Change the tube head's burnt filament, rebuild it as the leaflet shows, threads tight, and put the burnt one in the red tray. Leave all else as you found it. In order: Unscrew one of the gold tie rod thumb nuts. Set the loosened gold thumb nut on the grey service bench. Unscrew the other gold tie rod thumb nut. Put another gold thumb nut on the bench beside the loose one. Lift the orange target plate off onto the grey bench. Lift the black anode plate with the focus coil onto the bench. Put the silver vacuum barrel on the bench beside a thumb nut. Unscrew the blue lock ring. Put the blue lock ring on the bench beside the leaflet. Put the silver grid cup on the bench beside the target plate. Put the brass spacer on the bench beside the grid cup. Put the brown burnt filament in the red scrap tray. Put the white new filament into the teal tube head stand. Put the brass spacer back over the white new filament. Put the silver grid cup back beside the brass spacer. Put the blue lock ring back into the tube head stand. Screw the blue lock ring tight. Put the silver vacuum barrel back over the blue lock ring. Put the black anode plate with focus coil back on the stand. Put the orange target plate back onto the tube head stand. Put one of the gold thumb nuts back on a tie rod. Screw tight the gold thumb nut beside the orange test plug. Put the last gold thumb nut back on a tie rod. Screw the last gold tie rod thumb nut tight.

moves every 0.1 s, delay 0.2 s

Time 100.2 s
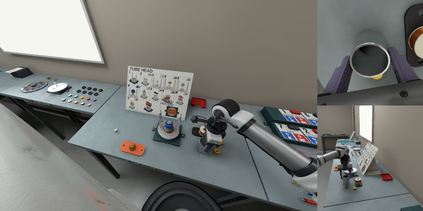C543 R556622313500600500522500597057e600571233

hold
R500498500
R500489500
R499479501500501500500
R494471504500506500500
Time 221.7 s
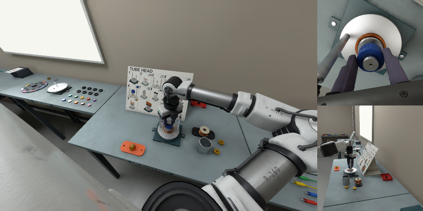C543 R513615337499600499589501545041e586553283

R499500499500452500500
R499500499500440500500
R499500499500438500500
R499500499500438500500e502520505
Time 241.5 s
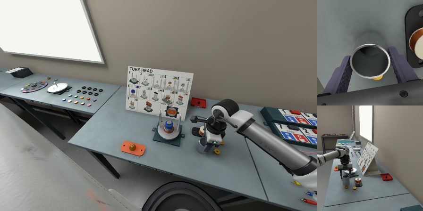C543 R556623313500600499522501598057e599570233

R482456504
R475450506
R471450508
R468451510
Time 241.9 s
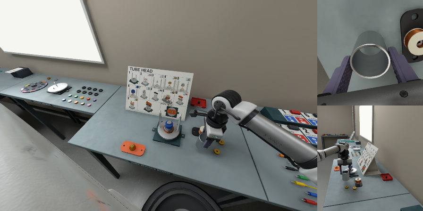C543 R551609314500600499522501598057e598561239

R467453513501500500500
R466454515
R466456517
R464459521
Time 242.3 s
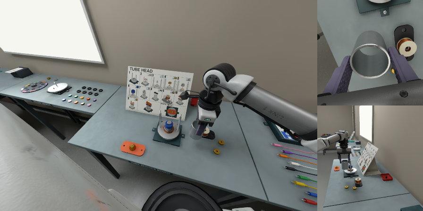C543 R540592317500600500522500598057e596551248

R463464525
R465476527e481484545
R469491527e485498546
R476513524e491508538
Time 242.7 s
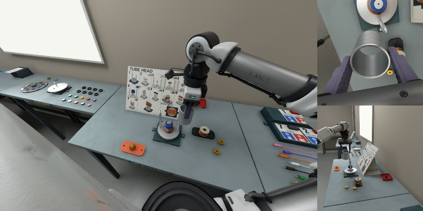C543 R523574326500600500522500598057e586536267

R482532520
R489545513
R494550507
R498547503
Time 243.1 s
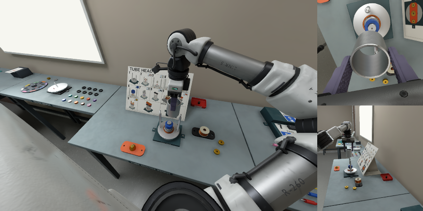C543 R514581335500600500522500598057e583541279

R500539501
R500531499
R500526499
R500520499
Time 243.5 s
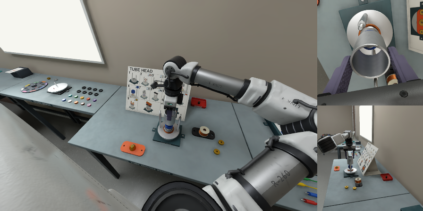C543 R513599336500600500522500598057e585548281

R500512500
R500505500
hold
hold
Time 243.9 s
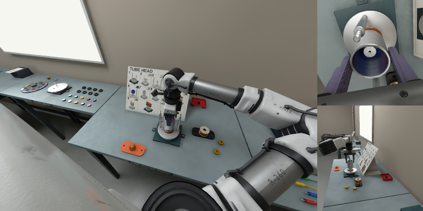C543 R513607336500600500522500598057e586550282

hold
R500499500
R500502499
R500504499
R501505500
R500505500
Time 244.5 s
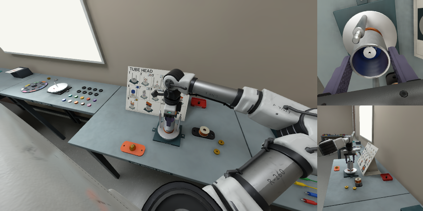C543 R513608336500600500522500598057e586551282

R500505500
R500505499
R500504500
R500504500
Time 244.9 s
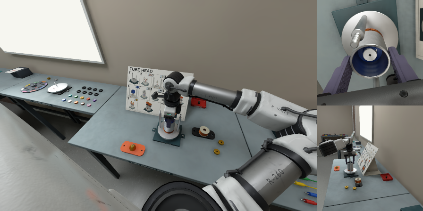C543 R513610336500600500522500598057e587552282

hold
hold
R500499500
hold
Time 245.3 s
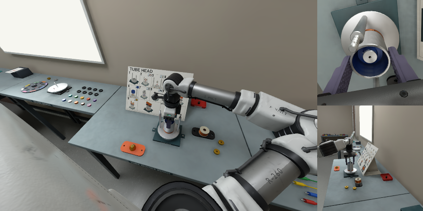C543 R513611336500600500522500598057e587552282

hold
hold
R500500500500500500515
hold
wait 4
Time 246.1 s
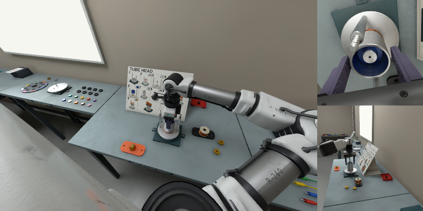C543 R513611336500600500522500598072e587552282

R500498500
R500489500
R502480500
R507476500
R516480500
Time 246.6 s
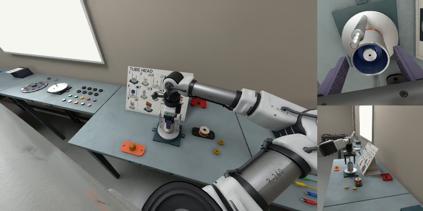C543 R513608336500600500522500598072e586551282

R532491499
R546503499
R554514499
R556520499
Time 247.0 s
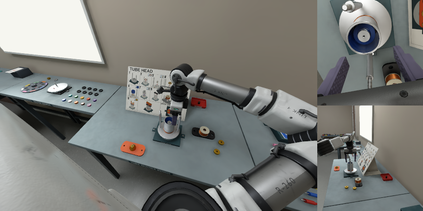C543 R525603336500600500522500598072e590551273

R556523499
R555525499500501499500
R553527499
R548527499
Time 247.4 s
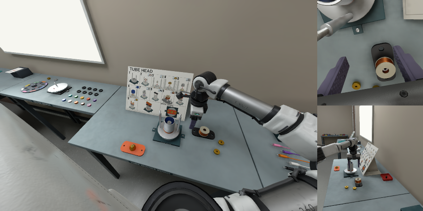C543 R544610336499600500522500598072e595557263

R538524500
R526520500
R514514500
R506509500
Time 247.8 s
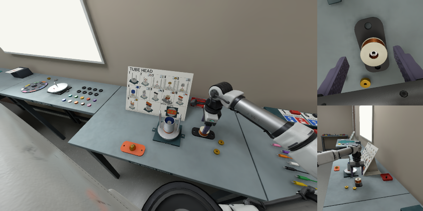C543 R563621337500600500523500597072e599565253

hold
hold
hold
R500511500
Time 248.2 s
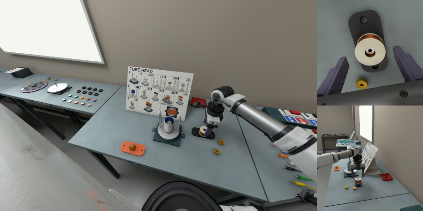C543 R564624337500600500523500597072e599567252

R500522500
R499528500
R499524500
R499518500
R500511500
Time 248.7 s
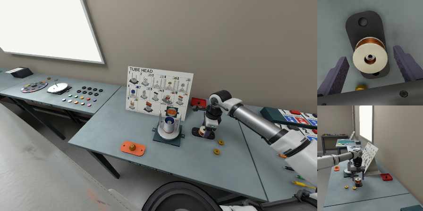C543 R564632337500600500523500597072e599571253

R500505500
hold
hold
R500500500500500500460
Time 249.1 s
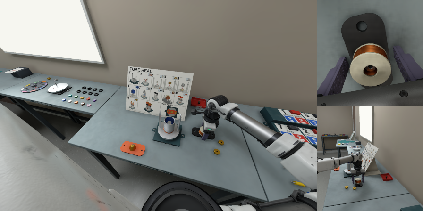C543 R564636337500600500523500597072e599572253

R500500500500500500460
R500500500500500500460
hold
R500500500500500500460
R500500500500500500490
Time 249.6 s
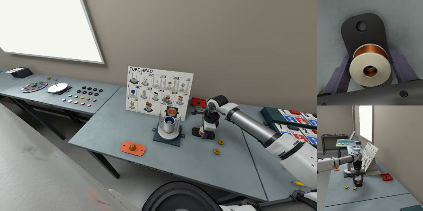C543 R564636337500600500523500597057e600572253

R500498500500500500490
R499488501500500500490
R498475501
R493459503
R487449505
R480444507
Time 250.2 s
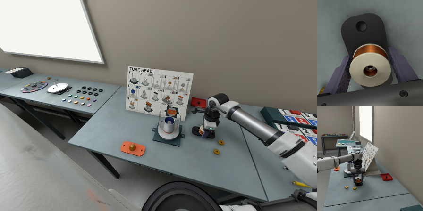C543 R564630337500600500523500597057e599568253

R475445508
R471448507
R467450507
R462454506
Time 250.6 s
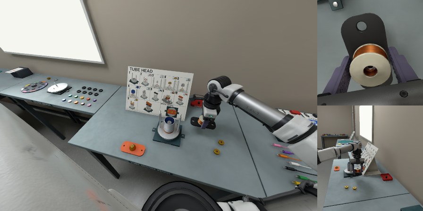C543 R555609339500600500523500597057e596557260

R457458504
R453464501
R449471498
R447482495
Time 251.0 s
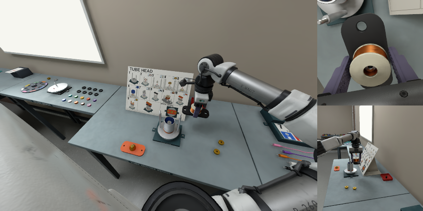C543 R539591341500600500523500597057e590546268

R447492492
R457503491
R470508491e496507517
R485510495e503517513
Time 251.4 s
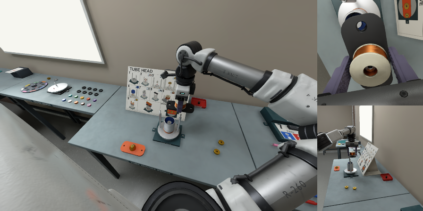C543 R519585338501600500523500597057e583540277

R495508498e505518509
R499504500
hold
hold
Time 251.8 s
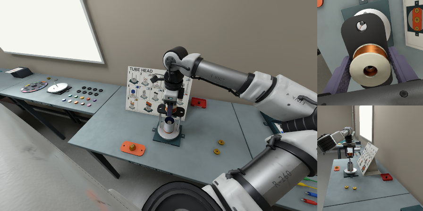C543 R513589336500600500523500597057e584544281

hold
R501499500
R500502499
R500504499
R500505499
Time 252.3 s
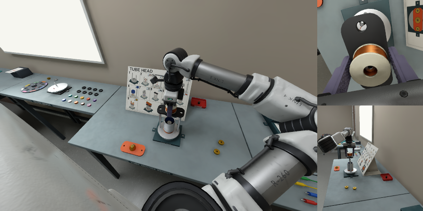C543 R513590336500600500523500597057e584545281

R500504500
R500504500
R500504500
R500505499
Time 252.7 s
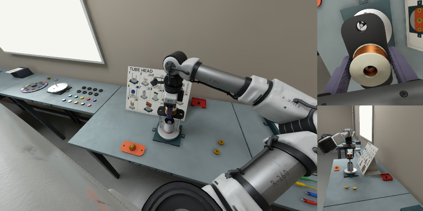C543 R513592336500600500523500597057e585546282

R500505500
R500504500
R500504500
R500504499
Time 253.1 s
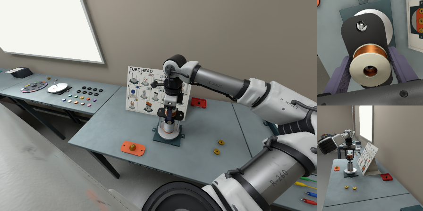C543 R513595336500600500523500597057e585547282

R500504500
R500504500
R499505500
R500505500
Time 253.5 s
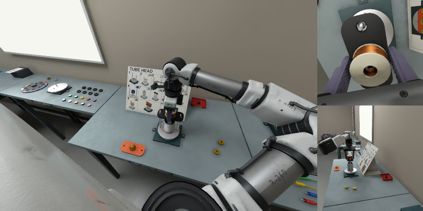C543 R513597336500600500523500597057e585548282

R500504500
R500504499
R500504499
R500504500
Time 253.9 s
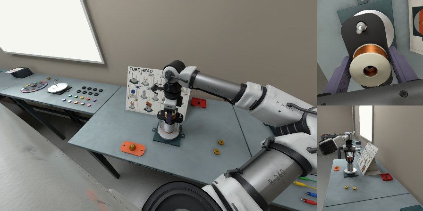C543 R513600336500600500523500597057e586549282

R500504500
R500505500
R500504500
R500504500
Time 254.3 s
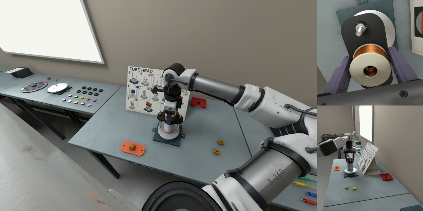C543 R513602336500600500523500597057e586551282

R500504499
R500505499
R500504500
R500504500
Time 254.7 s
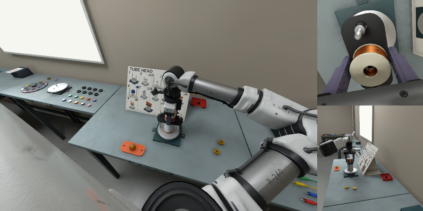C543 R513605336500600500523500597057e586552282

R500503500
hold
hold
R500498500
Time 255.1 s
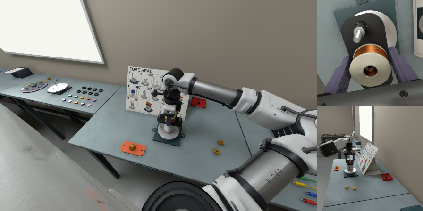C543 R513606336500600500523500597057e586552283

hold
hold
hold
R500500500500500500515
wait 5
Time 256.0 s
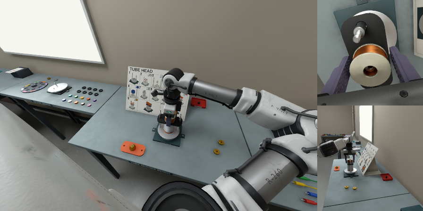C543 R513606336500600500523500597072e586552283

R500497500
R499490500
R494484501
R484484503
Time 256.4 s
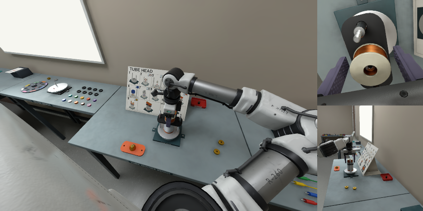C543 R513605336500600500523500597072e586552283

R471490504
R458496503
R450503498
R448510491e475507538
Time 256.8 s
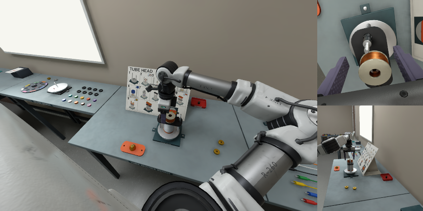C543 R503600337500600500523500597072e580547290

R450517485e477515537
R454522480501500501500e477513532
R459525476
R463528471
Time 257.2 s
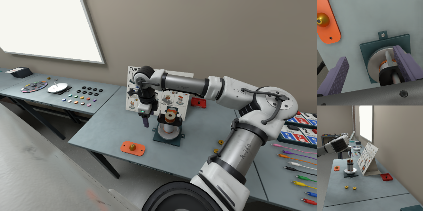C543 R483606331500600500523500597072e569550304

R468530469
R474530468
R480528470
R486523476
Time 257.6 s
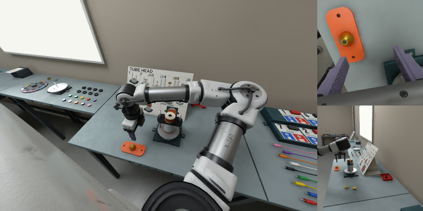C543 R470618319500600500523500597072e560551312

R492516484
R496510491
R498506495
hold
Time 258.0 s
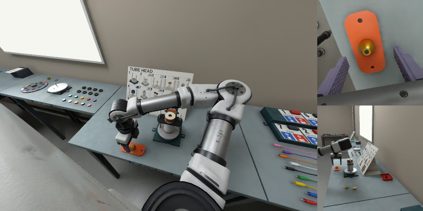C543 R466625311500600500523500597072e556553316

hold
hold
R500509500
R500519500
R500523500
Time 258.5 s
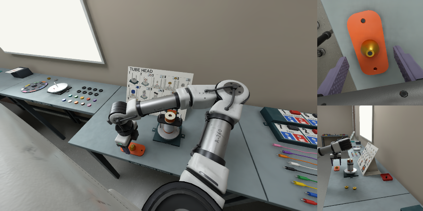C543 R466626311500600500523500597072e556553316

R500520500
R500514500
R500509500
hold
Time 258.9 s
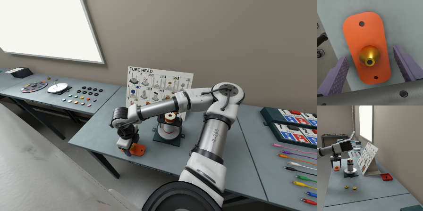C543 R466634311500600500523500597072e554557318

hold
hold
R500500500500500500460
R500500500500500500460
R500500500500500500460
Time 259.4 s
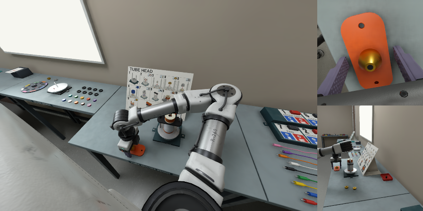C543 R466636311500600500523500597072e554557318

R500500500500500500460
R500500500500500500490
R500500500500500500490
R500498500500500500490
R502490501
R505478503
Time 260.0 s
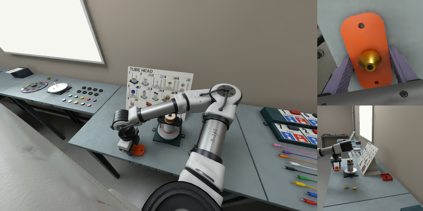C543 R466636311500600500523500597057e554557318

R513465506
R520455510
R526451513
R528451514
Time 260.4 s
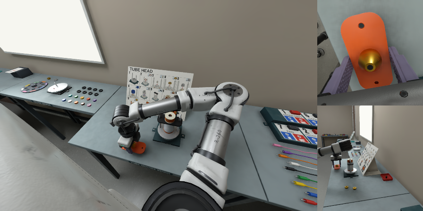C543 R469626312500600500523500597057e561552312

R530453515e526493472
R532454516
R535457517
R537459518
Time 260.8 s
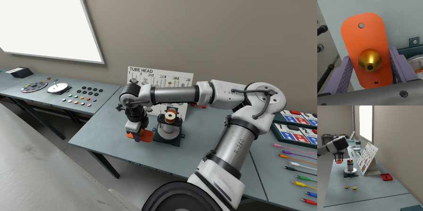C543 R480606318500600500523500597057e572548301

R539464520
R542468521
R545477522
R545485522
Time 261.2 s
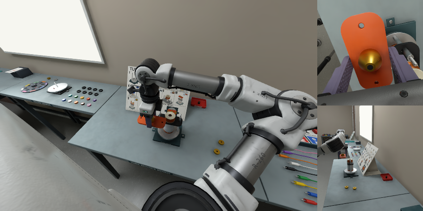C543 R493592325499600500523500597057e578547293

R536498518
R525506513
R513510507
R505508503
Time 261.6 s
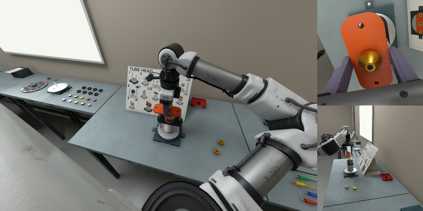C543 R511586335499600500523500597057e585551285

R500505500
hold
hold
R500499500
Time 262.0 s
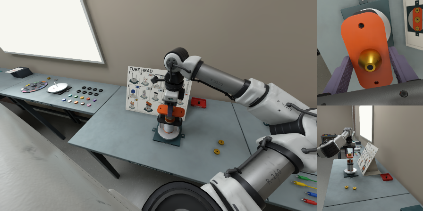C543 R513589336500600500523500597057e585552284

hold
R500500500
R500503500
R499505500
R500505500
R500505500
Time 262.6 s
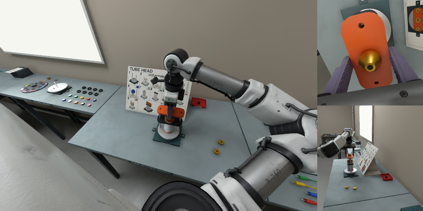C543 R513590336500600500523500597057e586553284

R500505500
R500505500
R500505500
R500505500
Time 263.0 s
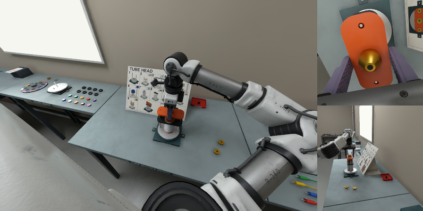C543 R513593336500600500523500597057e586554285

R500505500
R500505500
R500505500
R500504500
